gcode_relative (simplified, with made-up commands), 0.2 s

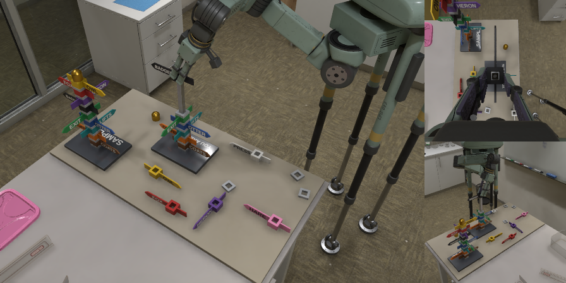R 752 -95 1108, 22 -38 -90, -87 -50 -1, 33. Base. Camera 1079 808 1802, -30 -63 -72, -91 42 0

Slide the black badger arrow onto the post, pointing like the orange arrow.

G91 G1 X0.0 Y0.0 Z-13.5 A0.0 B0.0 C0.0 S25.0
